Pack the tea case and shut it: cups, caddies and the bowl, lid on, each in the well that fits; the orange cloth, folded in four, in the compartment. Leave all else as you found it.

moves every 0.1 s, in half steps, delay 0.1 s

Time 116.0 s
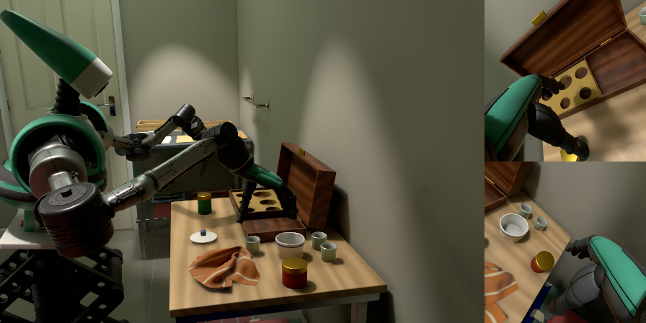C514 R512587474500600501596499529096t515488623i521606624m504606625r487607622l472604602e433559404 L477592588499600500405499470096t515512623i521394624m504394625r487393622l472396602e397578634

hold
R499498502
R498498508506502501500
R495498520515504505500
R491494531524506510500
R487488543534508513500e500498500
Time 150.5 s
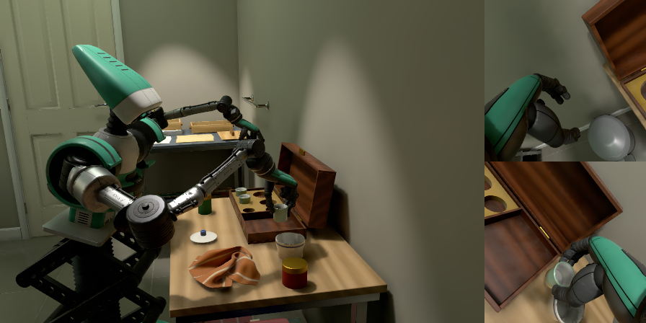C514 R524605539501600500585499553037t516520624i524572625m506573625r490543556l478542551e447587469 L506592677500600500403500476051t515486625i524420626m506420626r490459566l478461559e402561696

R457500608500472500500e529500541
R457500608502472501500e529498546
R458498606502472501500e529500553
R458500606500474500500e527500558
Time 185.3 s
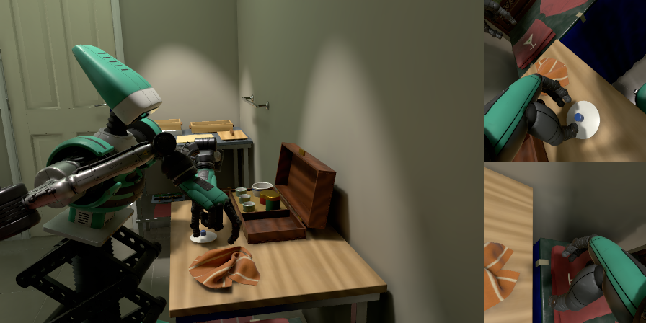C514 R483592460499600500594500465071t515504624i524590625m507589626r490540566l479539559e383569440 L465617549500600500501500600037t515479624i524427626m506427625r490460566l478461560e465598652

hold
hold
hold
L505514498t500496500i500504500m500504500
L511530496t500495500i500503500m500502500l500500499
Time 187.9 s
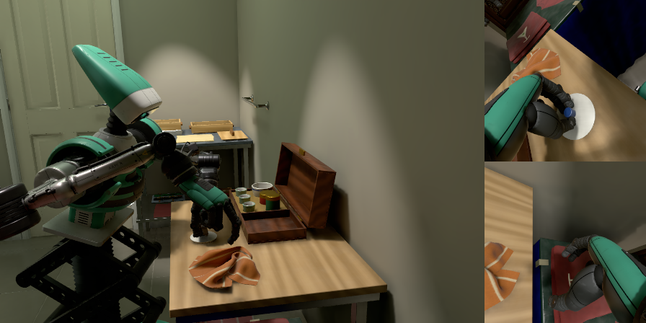C514 R483592460500600500594500465071t515504624i524590625m507589626r490540566l479539559e383569440 L467629549500600499501501600011t515467625i524440626m506442625r490460565l479461559e462602653

L500498500t501484494m499506497r500500497l501500497
L500478500t502484495r500500497
L500450500t501487496m499505498l501500497
L497428501m500505498r500500497
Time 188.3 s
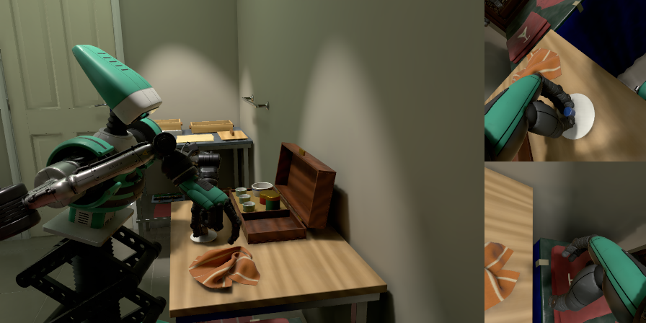C514 R483592460499600500594500465071t515504624i524590625m507589626r490540566l479539559e383569440 L467625549500600499501501600008t515465624i524440626m506442625r490460562l479461556e463600652

L499416502l500500498
L504414504t502487496r500499497l500500498
L512420513502498501500e519456494
L522442522502486501500
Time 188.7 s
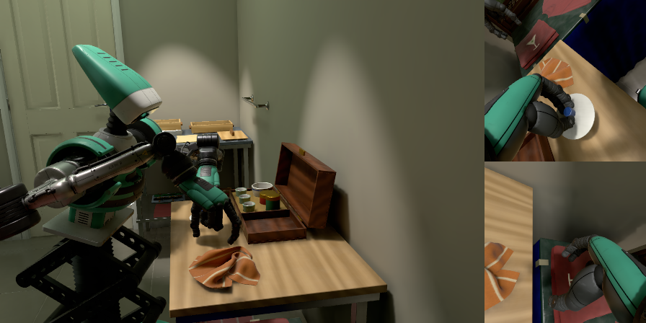C514 R483592460500600500594500465071t515504624i524590625m507589626r490540566l479539559e383569440 L468608549500600499501501600009t515465624i524440626m506442625r491460559l479461553e467592650

L533464532500474500500r499499498l500499499
L542484541500466500500
L549496549500464500500
L552502553500464500500
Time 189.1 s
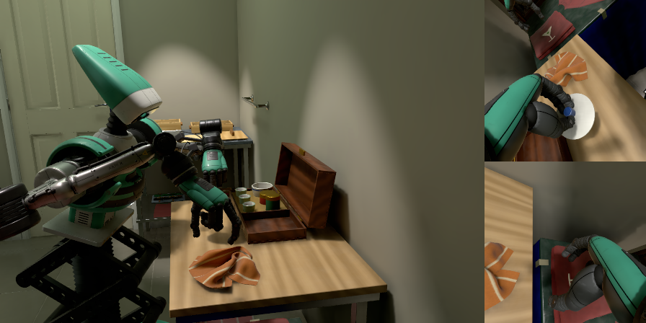C514 R483592460500600500594500465071t515504624i524590625m507589626r490540566l479539559e383569440 L476601557500600500481500598009t515465624i524440626m506442625r490459557l479460552e465589658

L554502554500464500500r500498499l500499499
L552502553500462500500
L551502555500462500500
L548502555500464500500t502486496i498511497m500505498l500499500
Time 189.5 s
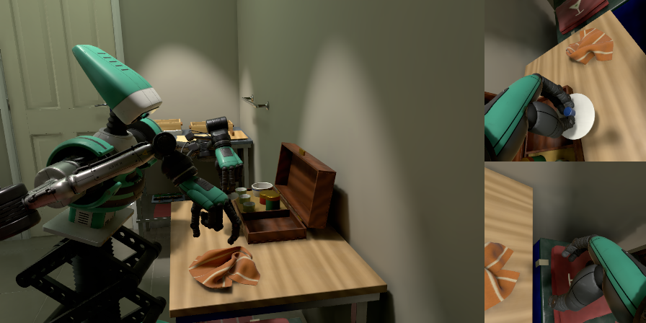C514 R483592460500600500594500465071t515504624i524590625m507589626r490540566l479539559e383569440 L487602569500600499454500589009t515465624i524440626m506442625r490457556l478459551e459588667

L547500557501464498500i498511496
L545500558501464498500t502485495
L541502561502464501500
L538502562502464501500
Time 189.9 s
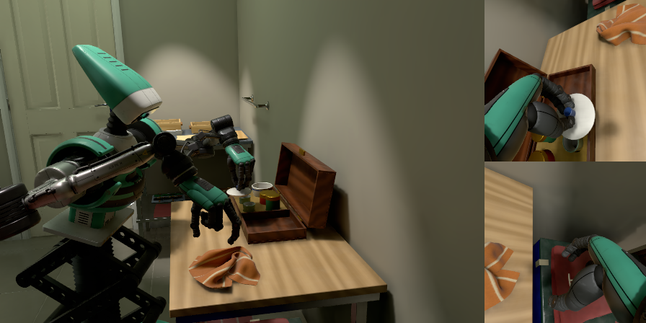C514 R483592460500600500594500465071t515504624i524590625m507589626r490540566l479539559e383569440 L496602580500600499434501575008t515466625i525441626m506443625r490457556l478458551e454587673

L536500563500462500500e471482530
L530500564500462500500
L529498566501464498500
L527500567501464498500
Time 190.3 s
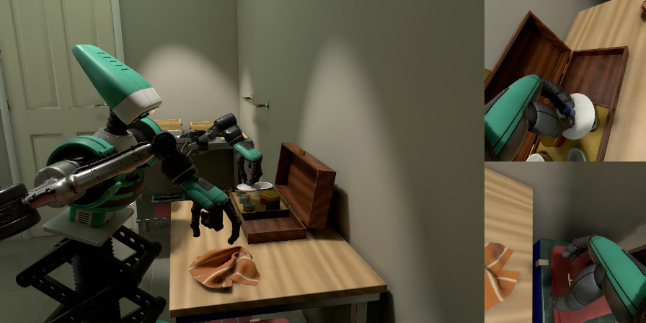C514 R483592460500600500594500465071t515504624i524590625m507589626r490540566l479539559e383569440 L504602596500600500414500551008t515465624i525441626m506443625r490457556l478458551e446583681

L526500569500464500500
L523500570500464500500
L522500572502464501500
L520500572502464501500
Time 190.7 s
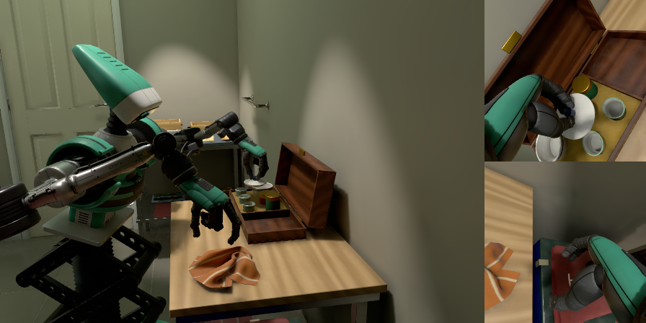C514 R483592460499600500594500465071t515504624i524590625m507589626r490540566l479539559e383569440 L510602612500600499403500525008t515465624i525441626m506443625r490457556l478458551e440581685

L520500572500462500500
L521500571500462500500t504485495
L520500568500464500500
L514506556502470501500
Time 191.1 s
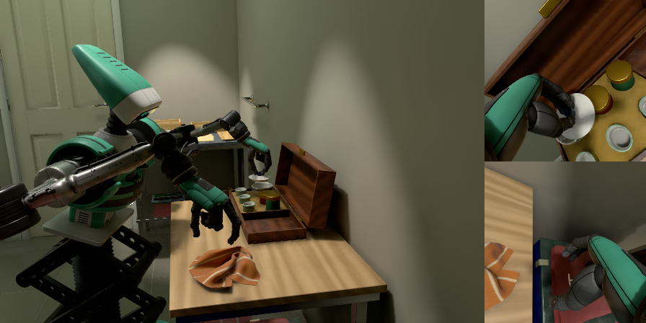C514 R483592460500600500594500465071t515504624i524590625m507589626r490540566l479539559e383569440 L514603627500600499400500497008t515465624i525441626m506443625r490457556l478458551e435579689

L510514543503478499500
L506528523501488498500
L504536511500496500500
L501526503
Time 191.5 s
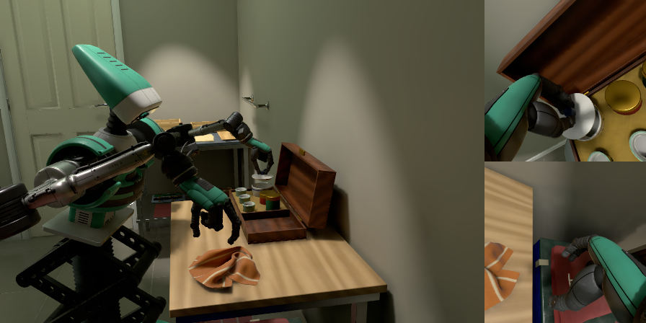C514 R483592460500600500594500465071t515504624i524590625m507589626r490540566l479539559e383569440 L516607635500600500401500483008t516465624i525441626m506443625r490457556l478458551e432579690

hold
hold
hold
hold
L496508500500500496500
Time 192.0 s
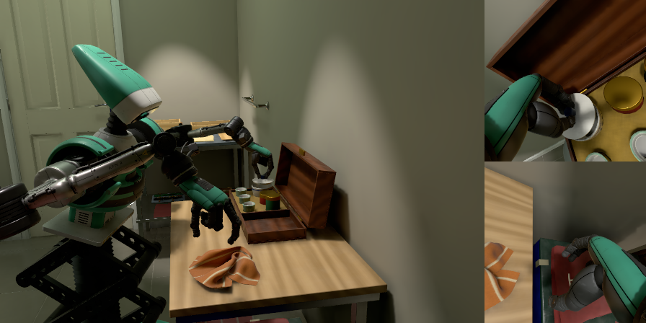C514 R483592460500600500594500465071t515504624i524590625m507589626r490540566l479539559e383569440 L516610636500600500401500483008t516465624i525441626m506443625r490457556l478458551e432579690

L491518500501500494500
L493522501
L497520501
L500512500
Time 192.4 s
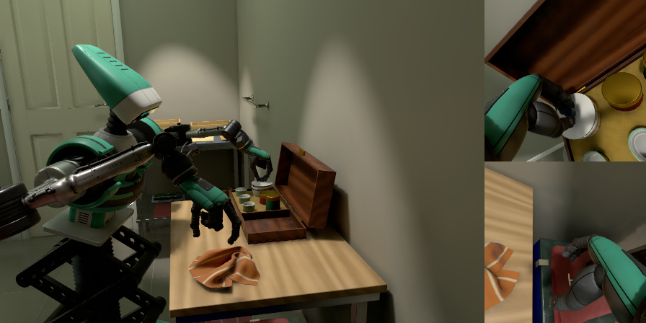C514 R483592460500600500594500465071t515504624i524590625m507589626r490540566l479539559e383569440 L515613636503600501401503483008t516465624i525441626m506443625r490457556l478458551e429578691

L500504500
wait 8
Lt501492498i498506498m500502499
Lt499500500i500501500m500501500
Lt500501500i500499500m500499500
Lt500502500i500498500m500498500
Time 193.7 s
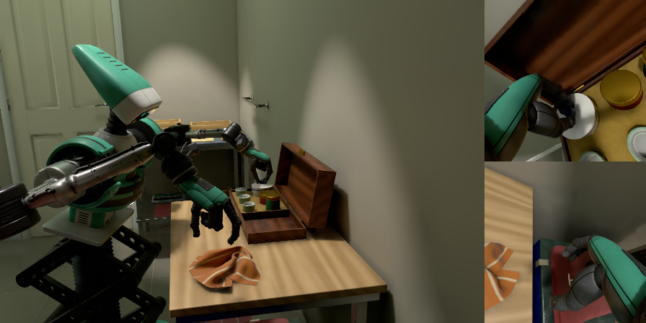C514 R483592460500600500594500465071t515504624i524590625m507589626r490540566l479539559e383569440 L515615636503600501401503483011t515467625i525440626m506442625r490457556l478458551e429578691

Lt500502500i500498500m500497500
Lt500502500i500497500m500497500
Lt500506499i499493499m500492500r500502504l501502502
Li499494499r500501503l500501503
Li499497499m500495500r500502507l501502506
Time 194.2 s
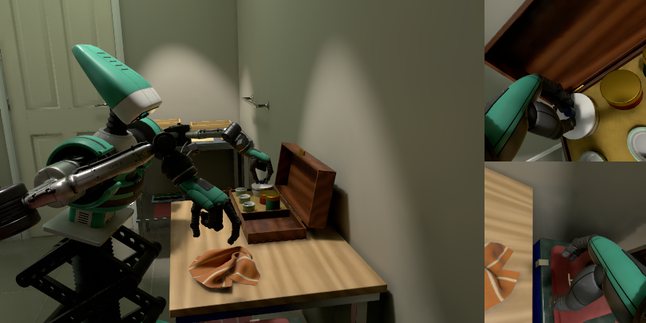C514 R483592460500600500594500465071t515504624i524590625m507589626r490540566l479539559e383569440 L515615636503600501401503483020t515471624i525434626m506436625r490458558l478459552e429578691

Lt500502500l500500504
R500500500500498500500t500505500i500494500m500494500 L500484500r500500504
R499502502501492498500t500511500i500489500m500489500 L500460500r500500502l500500502
R501504503501484498500t500511500i500488500m500488500 L497444483500502500500t500502500i500497500m500497500r500500502
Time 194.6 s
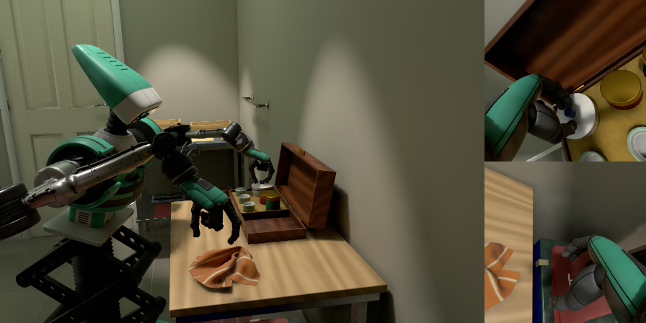C514 R483592460500600500594500467066t515506625i524587625m506587626r490540566l479539559e382569440 L515612636502600501401503483026t515474624i524433625m506433625r490459563l478460557e430578691

R502508505500478500500t500511500i500488500m500487500e496508500 L493448452500506500500e540504482
R504510506500472500500t500510500i500488500m500487500 L493464420500510500500i500498500r500500502l500500501
R505510507500466500500t500509500i500495500m500494500 L491486397500514500500r500501501
R505510507500464500500t500508500i500495500m500495499 L488498385500516500500l501500501
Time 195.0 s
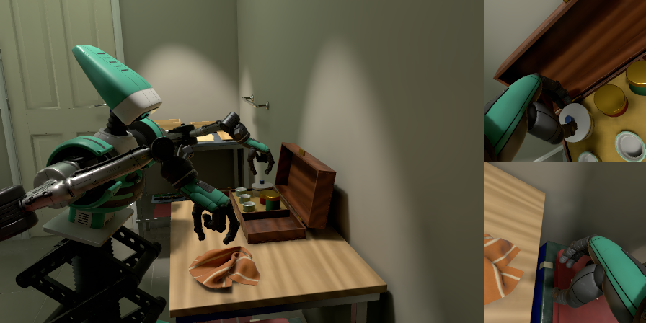C514 R484594462500600500599500485036t515520625i524571625m507570626r490540566l479539559e381570440 L514603623503600500401503489030t515476624i524430625m506430625r490459565l478460558e441581685

R504512509500462500500t500502500m500497499 L485502383500516500500
R504512509501462498500t501507498i499493499m500493498r500500498l500500499 L480502383499516502500
R504512509501464498500t500501500i500499500m499500500r500499500l500500501 L473504384501516503500l500501501e564512429
R505512507500464500500t500507498i499497499m500498499r500500499l500500499 L467502387500514500500
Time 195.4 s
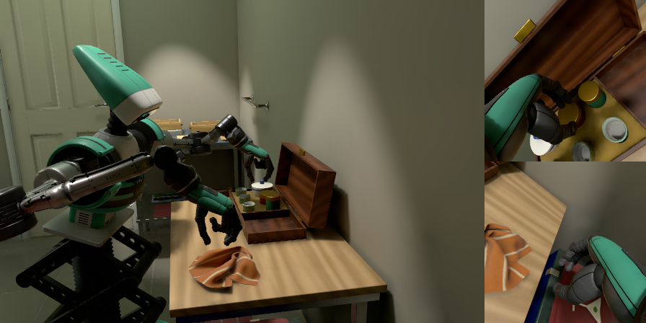C514 R485596463500600499599500510027t515525624i524568625m506566625r490540566l479539559e381570440 L511603601502600500400502500030t515476624i524430625m506430625r490460566l479460559e454586674

R504512509500462500500t499499501i500502501m500503501r500500501l500500501 L460500388500516500500
R504512509501462498500i500501500 L454502392499518502500
R504512509501464498500t500497501 L450502394500516500500
R504512509500464500500 L445500396500516500500e537498418
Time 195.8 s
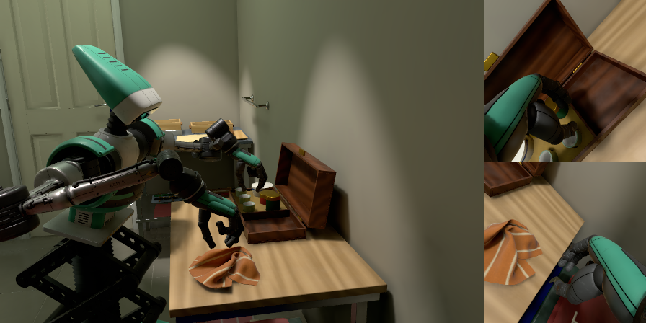C514 R486599465501600500591500541025t515527624i523567625m506567625r490540566l478539560e384570440 L502604573501600500401501513030t515476624i524430625m506430625r490460566l479461560e468588652

R504512509500464500500 L439500398499518502500e532482422
R504512509500464500500 L437500399499518502500e529464425
R504512509500462500500 L435500402500516500500e525452423
R503512508500462500500 L434500404500516500500e517466417
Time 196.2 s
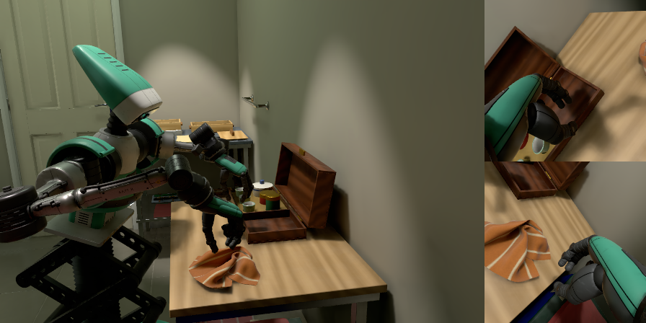C514 R487602467500600499577500564026t515526624i524567625m506567625r490540566l478539560e389570440 L489604550501600500403501526030t515476624i524430625m506430625r490460566l479461560e474581635

R504512509500464500500 L433500402499516502500e511472411
R504512509500464500500 L436502405499516502500e505448418
R504512509500464500500 L439506411499514502500e498446423
R504512509500464500500 L451516428497512501500e494476436
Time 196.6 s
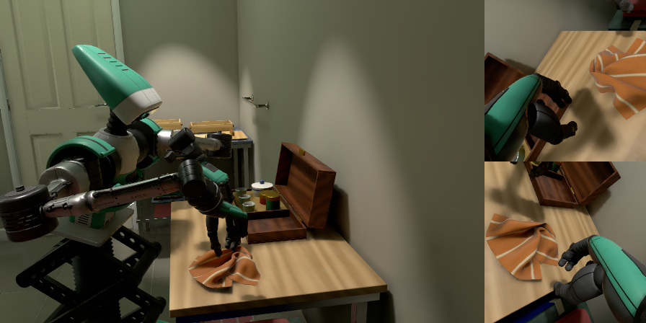C514 R488605469501600499556500583026t515526624i524567625m506567625r490540566l478539560e396569440 L475605529500600501407500537030t515476624i524430625m506430625r490460566l479461560e476572616

R504512509500462500500 L467532454
R504512509500462500500 L487544478498504499500
R506510510500464500500 L496548494
R504510509500464500500e538492505 L498536499
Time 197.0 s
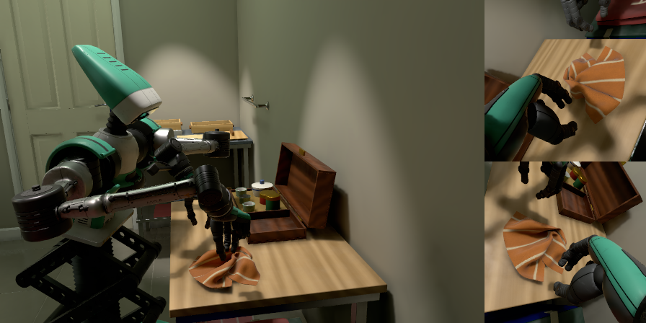C514 R489608471501600500530500595026t515526624i524567625m506567625r490540566l478539560e403570441 L469612520501600500409500541030t515476624i524430625m506430625r490460566l479461560e475575610

R503510508500464500500 L499516502
R504508506500464500500
R504512506499462502500 L500498500
R504510506500464500500
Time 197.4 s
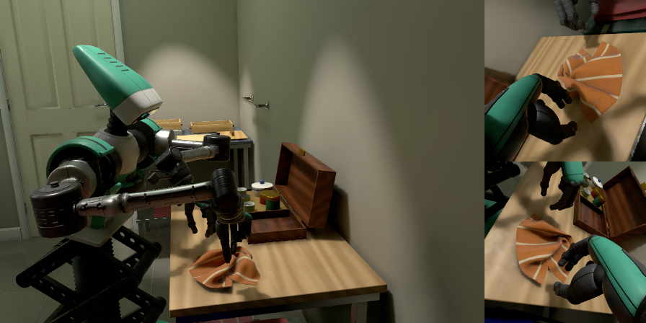C514 R490610473501600500502500600026t515526624i524567625m506567625r490540566l478539560e412569443 L469616520501600500409501541030t515476624i524430625m506430625r490460566l479461560e475576611

R504508506500466500500
R502514505500472500500
R504524506500484500500
R504524506
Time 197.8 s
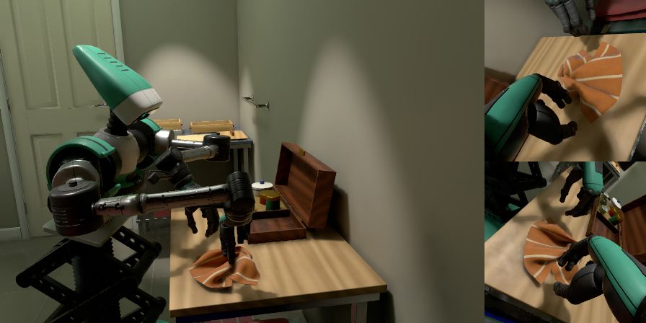C514 R491613474501600500479500598026t515526624i524567625m506567625r490540566l478539560e417570445 L469616520501600500409501541030t515476624i524430625m506430625r490460566l479461560e475576611

R502512505
hold
hold
hold
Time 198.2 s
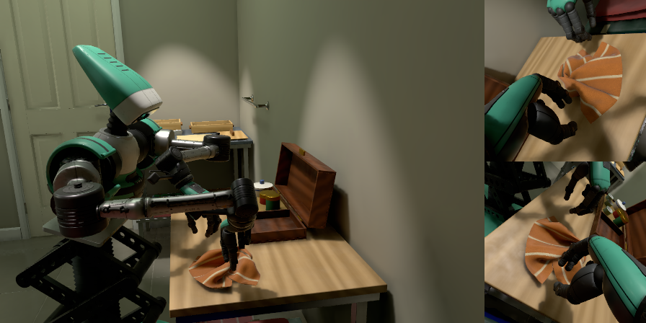C514 R491616475500600500478500598026t515526624i524567625m506567625r490540566l478539560e418570445 L469616520501600500409501541030t515476624i524430625m506430625r490460566l479461560e475576611

R488518496 L497520492
R479536494 L496538482
R477544493499500502500 L495546479e494514481
R480542495 L496544482500498500500
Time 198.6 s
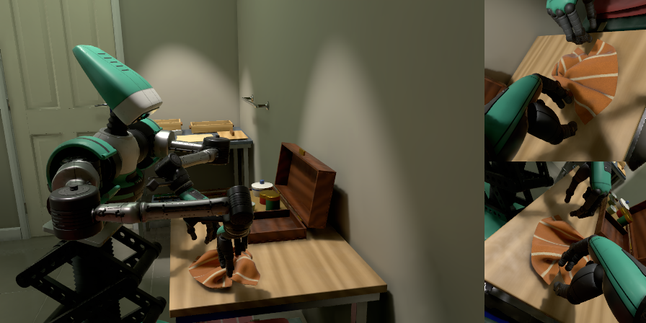C514 R488622474500600500478500598026t515526624i524567625m506567625r490540566l478539560e415572444 L469623517500600500409500541030t515476624i524430625m506430625r490460566l479461560e474578608

R486538497 L496540489
R494534499 L499536497
R498530499 L500532500
R500528500 L500528500
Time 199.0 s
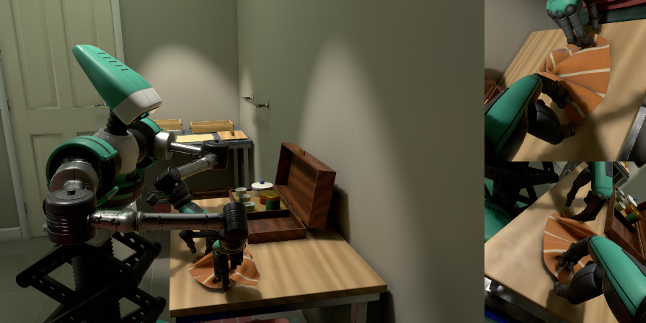C514 R486630473500600500478500598026t515526624i524567625m506567625r490540566l478539560e413573443 L468631515500600500409500541030t515476624i524430625m506430625r490460566l479461560e473582607

R500516500 L499516502
R500506500 L499508502
Lt500501501
Lm500500501
Rt500501500i500500501
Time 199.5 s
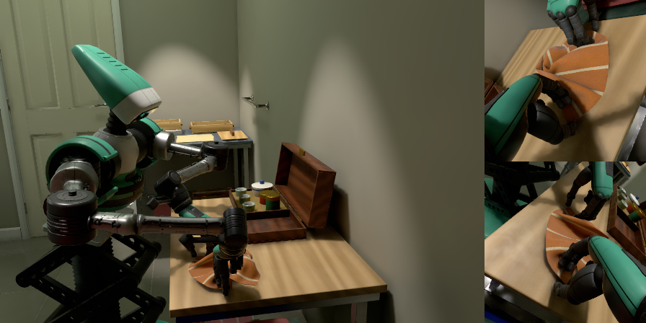C514 R486632473500600500478500598026t515526624i524567625m506567625r490540566l478539560e413574443 L468632515500600499409501541030t515475624i524430625m506430625r490460566l479461560e473583607

L500506500502500501500
Rt500504500i500499501m500498501 Lt500498500i500502500m500502500
Rt500506500i500495500m500496500 Lt500495500i500504500m500505500
Ri500494500m500495500 Li500504500
Rt500505500i500494500m500495500 L502506501i500504500m500504500
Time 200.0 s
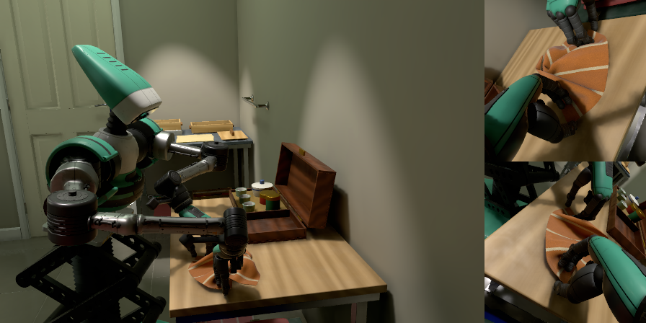C514 R486631474500600500478500598020t515530624i524564626m506564625r490540566l478539560e414574443 L468632515500600500409500541026t515474625i524433625m506433625r490460566l479461560e473583607

Rt500505500i500494500m500495500 Lt500494500i500504500m500504500
Rt500505500i500494500m500495500 Li500504500m500504500
Rt500505500i500494500m500495500 Lt500493499i500504500m500504500
Rt500505500i500494500m500495500 Lt500492499i500504500m500504500
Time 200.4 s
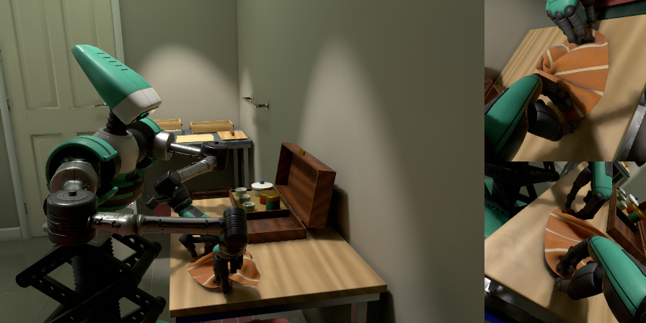C514 R486631474500600500478500598008t515535625i524558626m506558625r490540566l478539560e414574443 L467632515500600500409500541019t515472625i524437625m506438625r490460566l479461560e473583607

Rt500505500i500493500m500495500 Lt500492499i500505500m500504500
Rt500505500i500493499m500495500 Lt500493499i500505500m500504500
Rt500506500m500495500 Lt501493499i500505500m500504500
Rt500508499i500499499m500495500 Lt501492499i500505500m500504500
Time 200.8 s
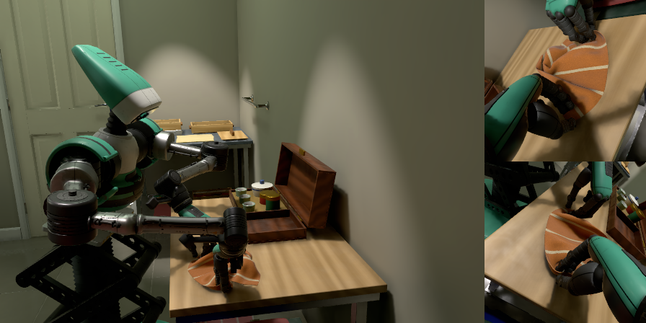C514 R486631474500600500478500598000t515539625i524552626m506553626r490540566l478539560e414574443 L467632515500600500409500541011t514469625i524443625m506443625r490460566l479461560e473583607

Rt500503499m500494499 Li500505500m500504500
Rt500509497i498494498m500496498l501500499 Lt500493499i500505500m500504500
Rt501516494i497491497m499494496r500500497l501500497 Lt500494499i499505499m500504500
Rt502522491i497489496m499492495 Lt500494500i499506499m500504500
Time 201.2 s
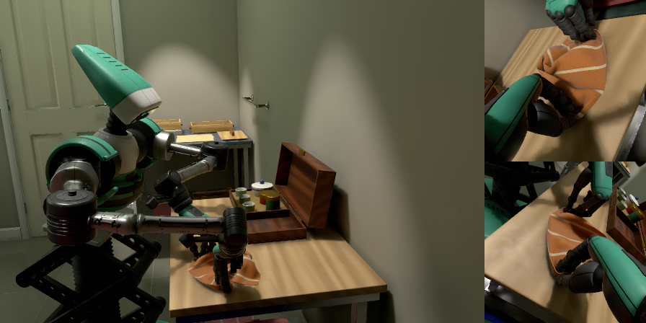C514 R486631474500600500478500598000t515539626i524551626m507551626r490540566l479539559e413574443 L468632515500600500409500541001t515464625i524448626m506448625r490460566l479461560e473583607

Rr500500497 Lt500493500m500505500
Rt502521492r500500497l501500497 Lt500492499m500505500
Rr500500497 Lt501492498i499502499m500502499
Lt501485495i498506498m500505497r500499498l500499498
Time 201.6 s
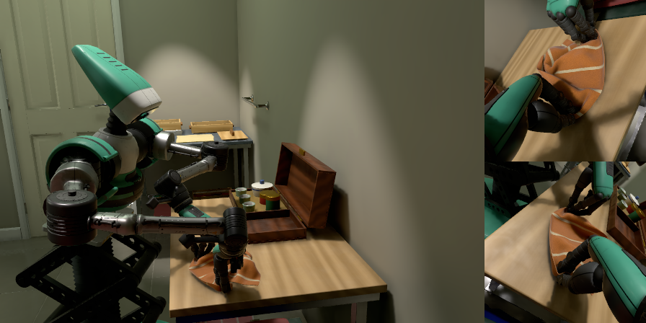C514 R486631473500600500478500598000t515540625i525550625m507551625r490540562l479539556e413574443 L468632515500600500409500541000t515464626i524451625m506451626r490460566l479461560e473583607

Rr500500497l500500498 Lt502478492i497509496m499508495r500500497l501500497
Rl500500498 Lt502476491i497510496m499509495l501499497
R500504500r500501497l500500498 L502504501r500500497l501499497
R500488500l500501498 L504486502r500500497
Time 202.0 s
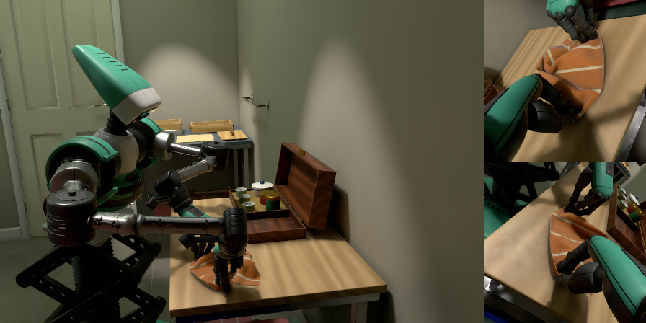C514 R486631473500600500478500598000t515540625i525550625m507551625r491540559l479539553e413574443 L468632515500600500409500541000t515463626i524452625m506451625r490460563l479461557e473583607

R500468500 L504468502l500500498
R500458500r499501499 L500458500r500500497l500500498e503476499
R497464501l500501499 L497460501l500500498e503476499
R498478499r499501499 L497476501r500499497l500499498
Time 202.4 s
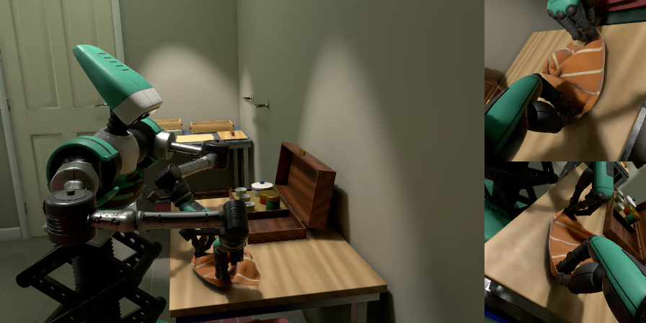C514 R486625473500600500478500598000t515540625i525550625m508551625r490541557l479540552e413572443 L468625516500600500409500541000t514462626i524452625m506451625r490460560l479460554e474579607

Rr500501499 Ll500499498
R502500501r500502499l500501500 Ll500499498
Lr500499499
L500500500l500499499
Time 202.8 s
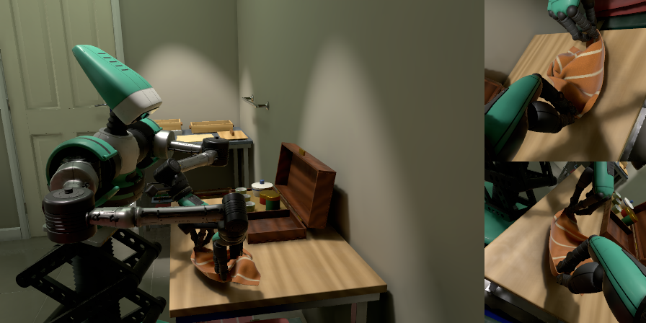C514 R486623473500600500478500598000t515540625i525550625m508551625r490543556l478542551e413572443 L468623516500600500409500541000t514462626i524452625m506451625r490459557l478459552e474578606

Lr499499499
Lr499499499
L498502499
Lr500499499
hold
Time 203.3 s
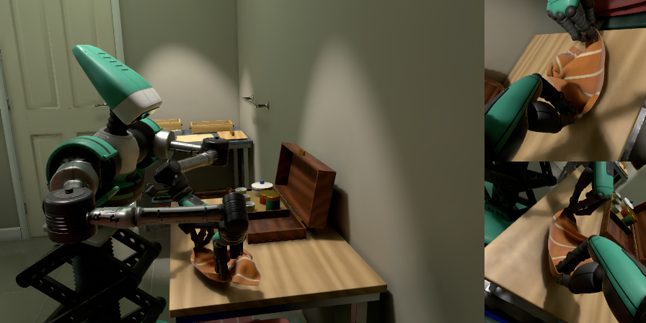C514 R486623473500600500478500598000t515540625i525550625m508551625r490543556l478542551e413572443 L468624515500600500409500541000t514462626i524452625m506451625r490458556l478458551e474579606

hold
R496484498498508499500 L499486502499498502500
R492466498496518500500 L498470504500498504500
R488450496495530502500 L497454505502496505500e502472496
R488440496494536504500 L497444505504494506500e502444496
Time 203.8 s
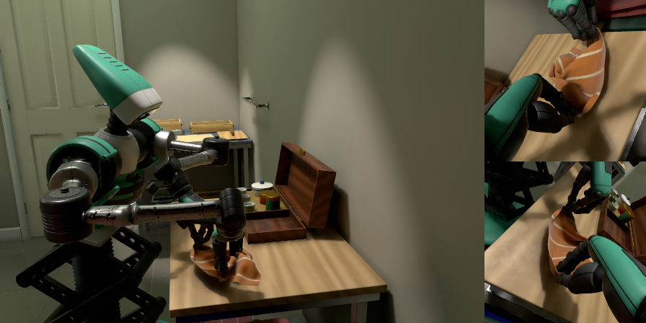C514 R485619473500600498488502599000t515540625i525550625m508551625r490543556l478542551e409571442 L468619516498600500408498540000t514462626i524452625m506451625r490457556l478458551e474576606

R487434496491538504500 L497440505503492508500e499428497
R486432497491540504500 L496440507503492508500e496434498
R487434498492540503500 L496440507504494509500e494438499
R488434496492540503500 L496438507504494509500e493444501
